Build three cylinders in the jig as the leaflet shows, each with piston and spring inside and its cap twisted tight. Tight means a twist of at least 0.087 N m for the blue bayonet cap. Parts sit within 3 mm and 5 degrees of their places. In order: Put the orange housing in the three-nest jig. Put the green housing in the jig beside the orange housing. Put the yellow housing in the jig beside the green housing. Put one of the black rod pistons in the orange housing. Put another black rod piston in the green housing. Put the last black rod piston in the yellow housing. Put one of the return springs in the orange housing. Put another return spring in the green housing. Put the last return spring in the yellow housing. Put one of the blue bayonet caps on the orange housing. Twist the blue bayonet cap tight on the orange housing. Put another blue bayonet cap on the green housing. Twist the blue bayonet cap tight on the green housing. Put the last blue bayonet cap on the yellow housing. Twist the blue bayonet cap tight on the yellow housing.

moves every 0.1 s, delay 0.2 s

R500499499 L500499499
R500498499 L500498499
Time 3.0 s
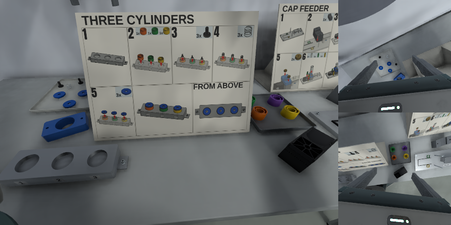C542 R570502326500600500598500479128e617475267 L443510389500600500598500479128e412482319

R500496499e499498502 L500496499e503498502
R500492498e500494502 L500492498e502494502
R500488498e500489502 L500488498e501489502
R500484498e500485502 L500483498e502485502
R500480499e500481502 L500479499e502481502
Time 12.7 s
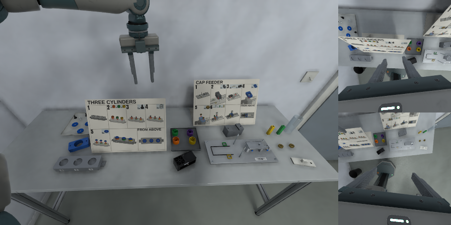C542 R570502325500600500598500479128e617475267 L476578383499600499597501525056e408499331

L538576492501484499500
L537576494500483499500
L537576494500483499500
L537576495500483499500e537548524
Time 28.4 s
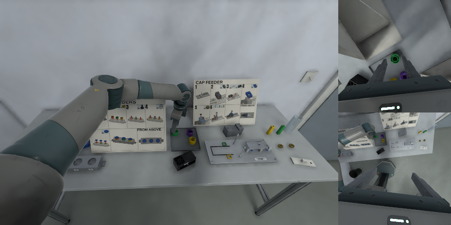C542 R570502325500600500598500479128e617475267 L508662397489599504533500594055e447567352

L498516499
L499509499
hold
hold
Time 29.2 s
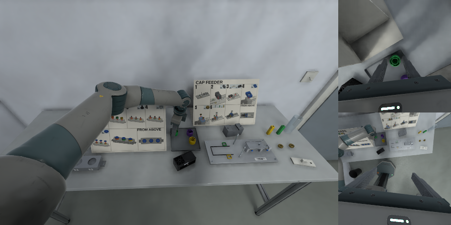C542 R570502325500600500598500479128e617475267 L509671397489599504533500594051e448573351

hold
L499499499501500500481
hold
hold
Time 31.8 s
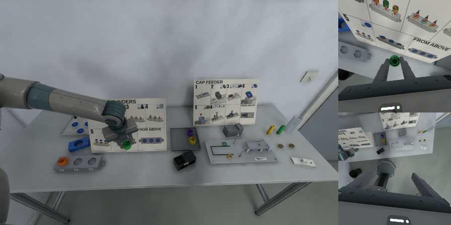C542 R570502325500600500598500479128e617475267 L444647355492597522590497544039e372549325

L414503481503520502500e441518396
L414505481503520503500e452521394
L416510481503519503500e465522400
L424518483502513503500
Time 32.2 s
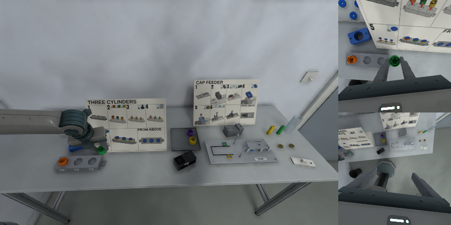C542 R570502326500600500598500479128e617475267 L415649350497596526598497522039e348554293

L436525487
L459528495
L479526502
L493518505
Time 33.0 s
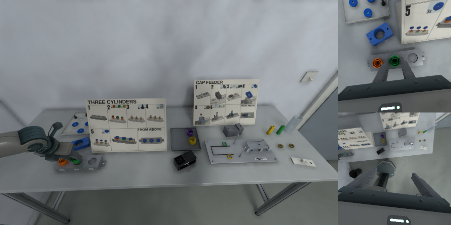C542 R570502326500600500598500479128e617475267 L383662345499596529600500505039e338560264

hold
hold
hold
L503499500
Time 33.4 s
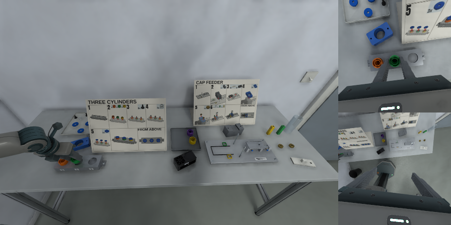C541 R570502326500600500598500479128e617475268 L383662345499596529600500505039e338560265

hold
hold
hold
hold
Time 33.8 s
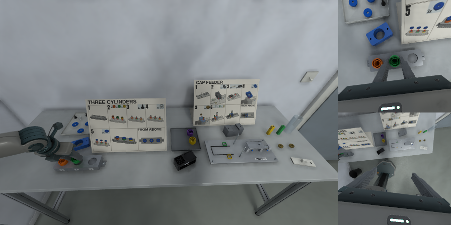C542 R570502326500600500598500479128e617475268 L384662345499596529600500505039e339560265

L501499499
L501501499
L501503499
L501505499
L501505498
L501504497
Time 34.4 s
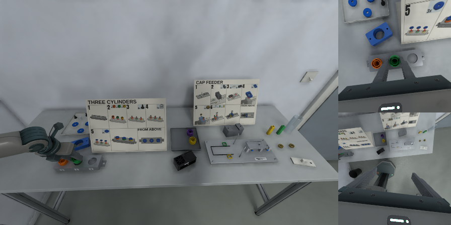C541 R570502326500600500598500479128e617475268 L384662345498596529600500505039e339559266

L501503496
L501502494
L501501495499500500500
L501502496496500499500
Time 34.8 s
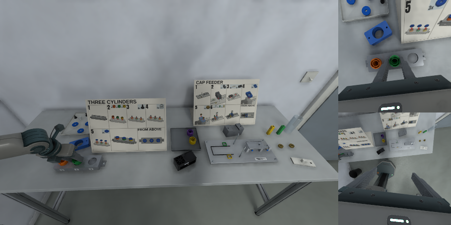C542 R570502326500600500598500479128e617475267 L384664345499596529600500505039e339559266

L501503498493500499500
L501503499491500499500
L501503501490500500500
L501503501490500500500
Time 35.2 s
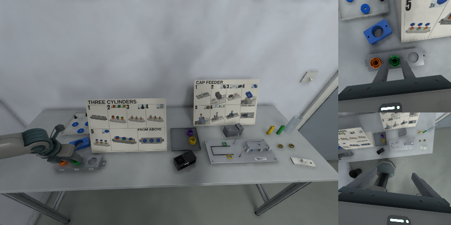C541 R570502326500600500598500479128e617475268 L384665344499597526600500505039e339559267

L501502501491500500500
L501501500494500500500
L501500500497500500514
L501500500499500500513
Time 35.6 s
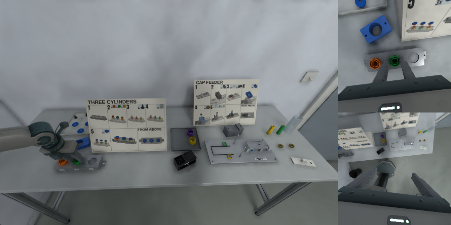C541 R570502326500600500598500479128e617475267 L384667345500599515600500505039e341559274

hold
hold
hold
hold
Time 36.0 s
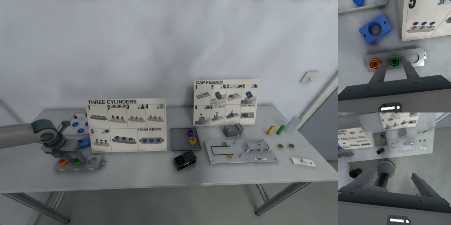C542 R570502326500600500598500479128e617475267 L384667345500599512600500505052e341558277

hold
hold
L500498498
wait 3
L502484498
L507468498
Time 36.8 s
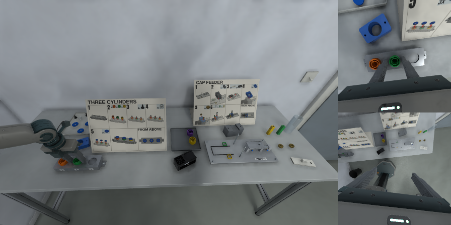C541 R570502326500600500598500479128e617475267 L384667345500599512600500505052e341558276

L523453495
L542448492499500500504
L561454489
L574464488498500500500
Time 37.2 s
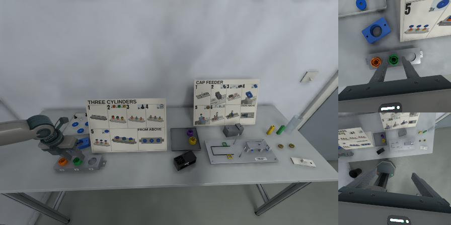C542 R570502326500600500598500479128e617475267 L386659345500599512600500505052e340558273

L581475487497500500500
L583482488
L585485490497501500500e539487577
L586487492e549485582
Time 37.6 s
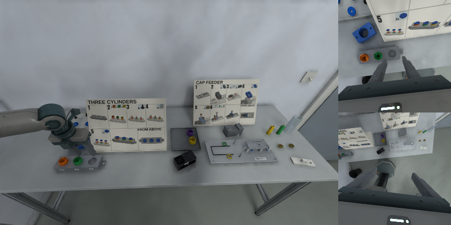C541 R570502326500600500598500479128e617475268 L408646342499599511600500505056e344556285

L586489498498500499500
L586492503498500499500
L586495509497500499500
L585497514e577496567
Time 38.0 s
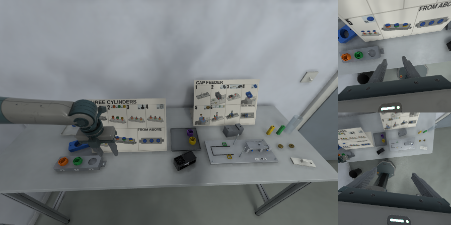C542 R570502326500600500598500479128e617475267 L436642340499600508600501504056e358552311

L585498517498500499500e579496559
L584500519498500499500e582497551
L582502524
L580505528498500499500
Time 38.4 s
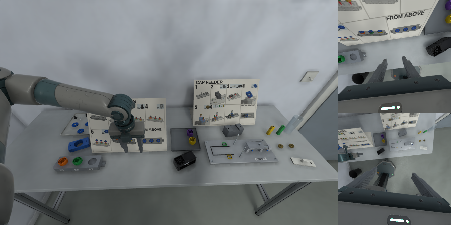C542 R570502326500600500598500479128e617475267 L467640345499600505600501505056e390549339

L577508534
L576510538499500499500
L574512541499500499500e575514518
L572513542499500499500e574514512
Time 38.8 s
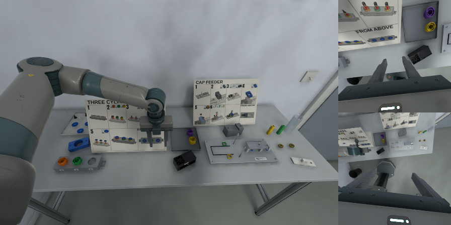C542 R570502325500600500598500479128e616475267 L494642355499600502600501505056e416552350

L571516543499501499500
L568519542
L560526538
L548531532501500499500
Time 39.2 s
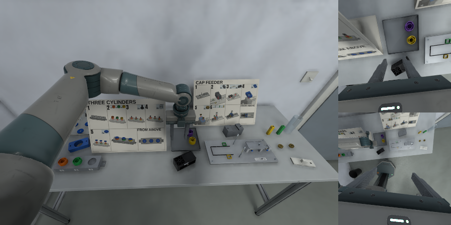C542 R570503325500600500598500479128e617475267 L515647367499600500600501505056e435556353

L529533523
L513530515
L502519508
L498510504
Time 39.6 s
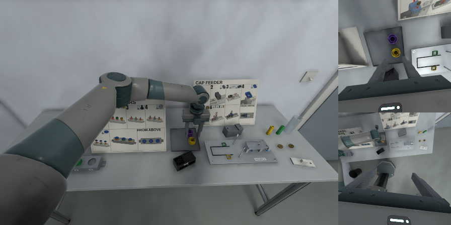C542 R570503325500600500598500479128e616475267 L533657378500600498600501504056e456566352

hold
hold
L498499500
hold
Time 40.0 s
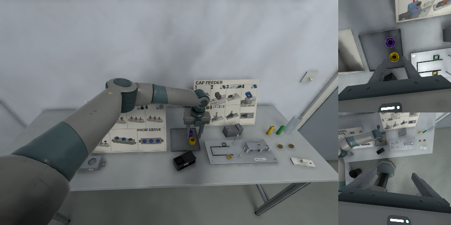C542 R570503325500600500598500479128e617475267 L535662381500600499600500504056e459569351

hold
hold
L497499499
L497499500
L497499500
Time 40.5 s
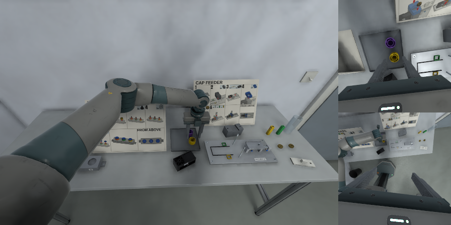C542 R570503325500600500598500479128e617475267 L534662381500600500600500504056e458569351

hold
hold
hold
L499508499e505504499
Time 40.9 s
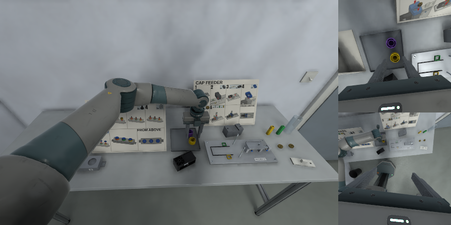C542 R570503325500600500598500479128e617475267 L534662381500600500600500504056e458569351

L499517499
L499523499
L500522499
L500516499
L500509499500500500490
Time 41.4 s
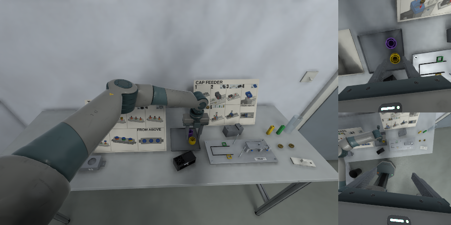C542 R570502325500600500598500479128e617475267 L534666381500600500600500504056e459571351

L499504499
L499501499
hold
hold
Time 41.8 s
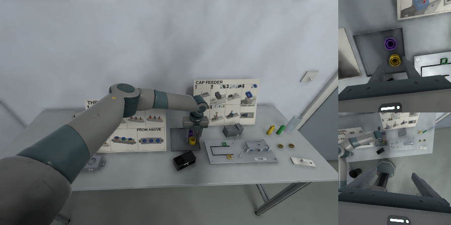C542 R570502325500600500598500479128e616475267 L534671381500600499600500504056e460574350

hold
L499499499501500500481
hold
hold
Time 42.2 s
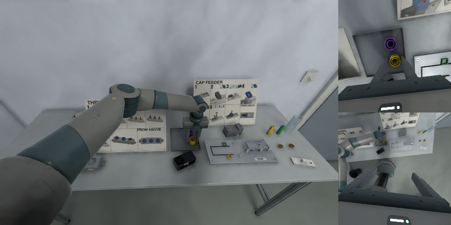C542 R570502325500600500598500479128e616475267 L534671381500600499600500504046e460574350

hold
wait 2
L498484499
L495468497
L484450489e475466508
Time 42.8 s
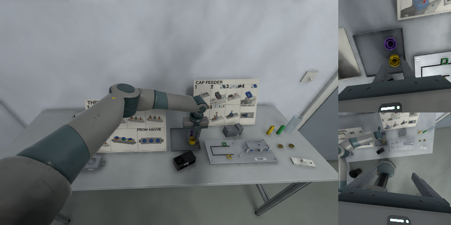C542 R570502325500600500598500479128e616475267 L534671381500600500600500504039e460574350

L469443477501500500500
L453447466502500500500
L441458457502500500500
L433470452e429474498
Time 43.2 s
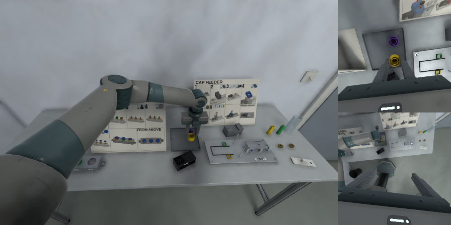C542 R570502325500600500598500479128e616475266 L530658378500600502600500504039e452564352

L429479450501500501500e429479493
L428483450501500501500e430482489
L426486451502500501500e429487484
L424488455502500501500e428489480
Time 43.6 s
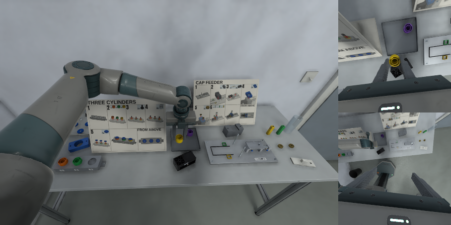C542 R570502325500600500598500479128e617475267 L510646364501600505600499504039e429554352

Re499501503 L421491460502499501500
L419493466502499501500
L417497470502500501500e419500459
L415498475502500501500e418500450
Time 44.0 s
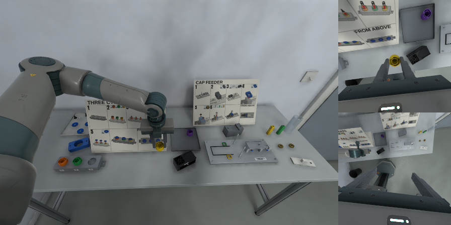C542 R570502325500600500598500479128e617475267 L486642349500600509600499504039e404550346

L415501479502500501500e419501442
L414505485502499501500e421507433
L414507492503500501500e427508426
L414511499503500501500
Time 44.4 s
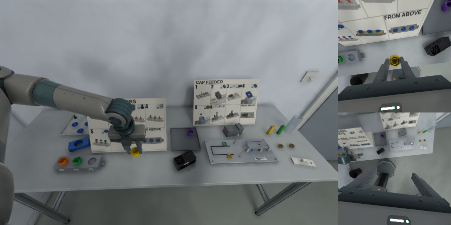C542 R570502325500600500598500479128e617475267 L458641341501599511600499504039e377549330

L415514504503500501500
L417517508503499501500
L420521510503500501500
L430528509503500501500
